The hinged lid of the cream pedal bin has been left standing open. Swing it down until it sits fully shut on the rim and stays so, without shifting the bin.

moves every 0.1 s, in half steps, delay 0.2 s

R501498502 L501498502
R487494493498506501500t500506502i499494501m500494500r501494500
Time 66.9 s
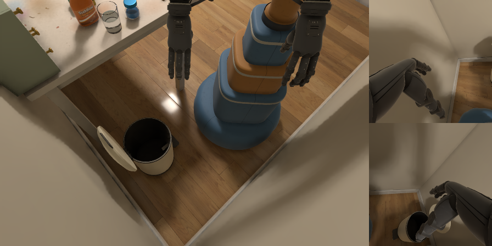C566 R500634364500600500494500400096t517487622i529606624m506607625r482607621e473552453 L574621349500600500506500600096t517513622i529394624m506393625r482393621e653581390

R468488480497514503500t500511502i499489501m500488500r501488500
R446484466495522503500t500512501i499489501m500488500r501488500
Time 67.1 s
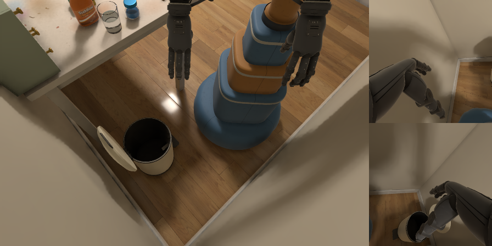C566 R500634364500600500494500400096t517487622i529606624m506607625r482607621e473552453 L574621349500600500506500600096t517513622i529394624m506393625r482393621e653581390

R428482456493530504500t500512500i499489500m500488500r501489500
R420478449493534504500t500503500i500498500m500499500r500495500
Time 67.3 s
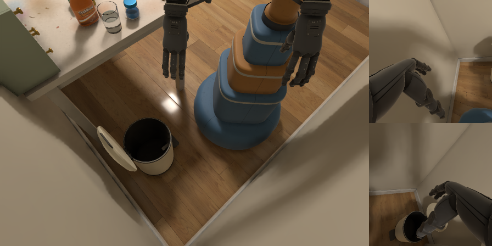C566 R493633360499600498485498401082t517497624i528595625m506596625r483596621e474553452 L574621349500600500506500600096t517513622i529394624m506393625r482393621e652581390

R420476449492534506500t500515501i499491501m500496500r500496500
R420476449492532506500t500503500i500498500m500497500r500498500
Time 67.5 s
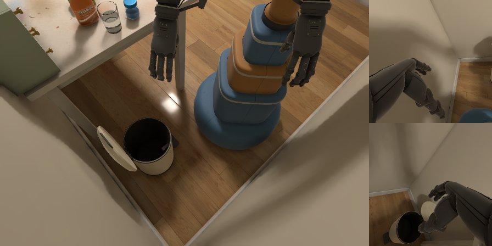C566 R486631355497600496475496403073t517502624i528591625m506592625r483592621e474554452 L574621349500600500506500600096t517513622i529394624m506393625r482393621e652581390

R420478449492532506500t500511500i500494500e504522466
R420478449492534506500t500496499i500502499e506524460
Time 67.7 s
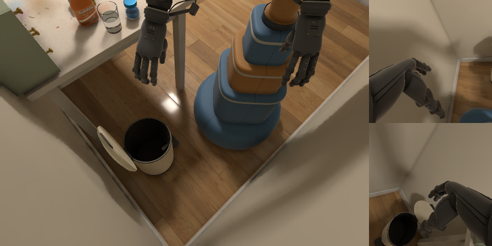C566 R475628348494600494461492408064t517509625i527587625m506591625r484590621e476558448 L574621349500600500506500600096t517513622i529394624m506393625r482393621e652581390

R420478449492534506500t500506500i500497500m500497500
R420476449492534506500t500494500i500502500m500499500
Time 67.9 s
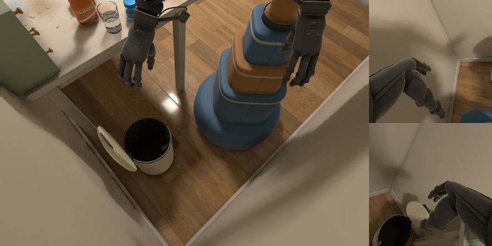C566 R468627344492599492452489413061t517510624i527586625m506589625r484589621e476559445 L574621349500600500506500600096t517513622i529394624m506393625r482393621e652581390

R422476450492534506500
R422478450492534506500m500501500
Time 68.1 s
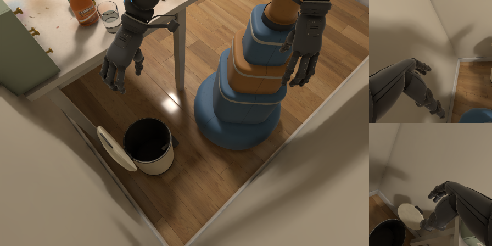C566 R459625338489599491442486420060t517511624i527586625m506588625r484589621e477562441 L574621349500600500506500600096t517513622i529394624m506393625r482393621e652581390

R420478449492534506500t500498499
R420476449492534506500e504510425
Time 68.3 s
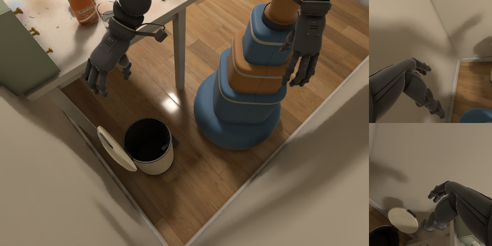C566 R447622331485598490430482431066t517506624i527588625m506588625r484589621e479566431 L574621349500600500506500600096t517513622i529394624m506393625r482393621e653581391

R420476449492532506500
R429478454493528504500
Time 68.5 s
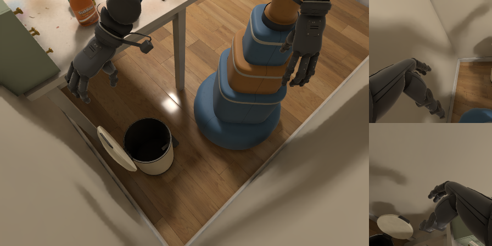C566 R440621327482598489424480439067t517505624i527588625m506588625r484589621e479568427 L574621349500600500506500600096t517513622i529394624m506393625r482393621e653581391

R443482463493524504500
R464486477495516505500
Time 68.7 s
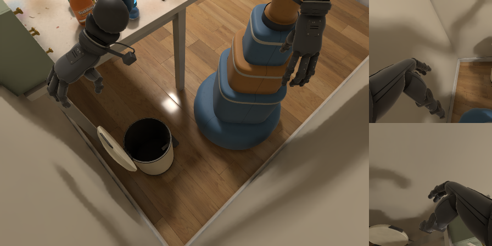C566 R429618320479597489416476451067t517505623i527588625m506588625r484589621e479568414 L574622349500600500506500600096t517513622i529394624m506393625r482393621e653581391

R487492493498508501500
hold
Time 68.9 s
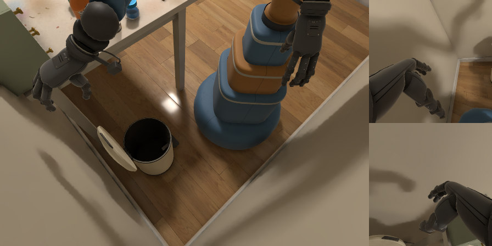C566 R425617317477597489414474457067t517505623i527588625m506588625r484589621e480568409 L574622349500600500506500600096t517513622i529394624m506393625r482393621e653581391

R501496502
hold
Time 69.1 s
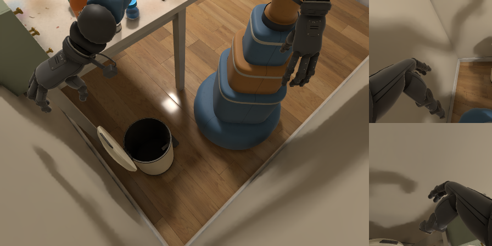C566 R424617317477597489413475458067t517505623i527588625m506588625r484589621e480568408 L574621349500600500506500600096t517513622i529394624m506393625r482393621e653581391

R502498500 L502500500
R502506500e507516496 L502508500e499510498
R501516502e514530495 L502518500e499522498
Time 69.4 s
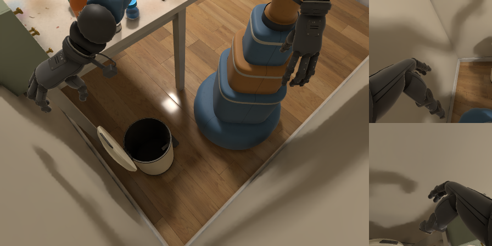C566 R424617317477597489413474458067t517505623i527588625m506588625r484589621e480568408 L574622349500600500506500600096t517513622i529394624m506393625r482393621e653581391

R503526503e514540495 L501526502e499532498
R501532502e514546495 L501534502e500538498
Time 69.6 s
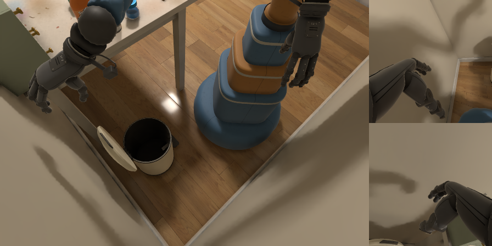C566 R424619317477597489413475458067t517505623i527588625m506588625r484589621e482571408 L574624349500600500506500600096t517513622i529394624m506393625r482393621e653584390

R501542502e514550493 L501542502e500542500
R504550501e516552492 L502550500e500542500
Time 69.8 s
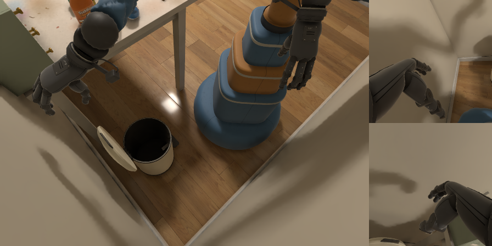C566 R424622317477597489413475458067t517505623i527588625m506588625r484589621e482573408 L574627349500600500506500600096t517513622i529394624m506393625r482393621e653585390

R502544500e512548493 L501546502e500542500
R501538502e508546494 L503538503e500542498
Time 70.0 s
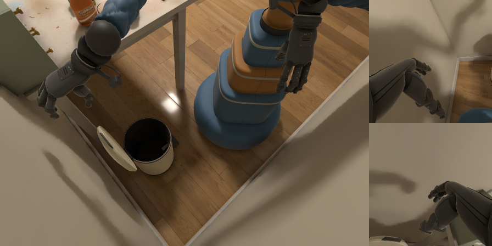C566 R424629317477597489413474458067t517505623i527588625m506588625r484589621e485582407 L574634349500600500506500600096t517513622i529394624m506393625r482393621e653592390

R501534502501500502500e507546496 L501536502e500542498
R503538503e507546496 L502538500e499542498
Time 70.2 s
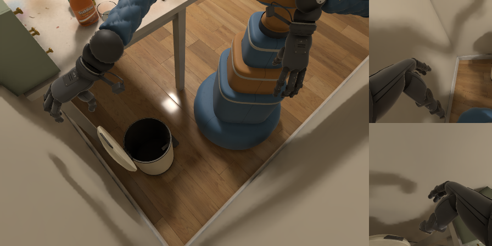C566 R424633317477597489413474458067t517505623i527588625m506588625r484589621e485584406 L574637349500600500506500600096t517513622i529394624m506393625r482393621e653595390

R501538502500500500500e507546496 L502540500e499542498
R501536502e507546496 L502538500e499542496
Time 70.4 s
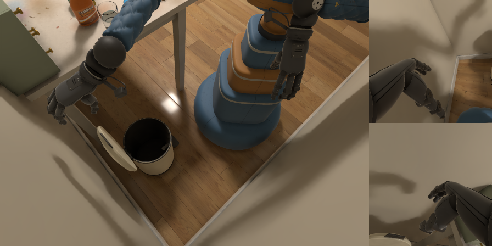C566 R424637317476597489413474458067t517505623i527588625m506588625r484589621e486589406 L574642350500600500506500600096t517513622i529394624m506393625r482393621e653599390

R502538500e507546496 L501538502e500542492
R502536500e505546495 L501538502e501542488
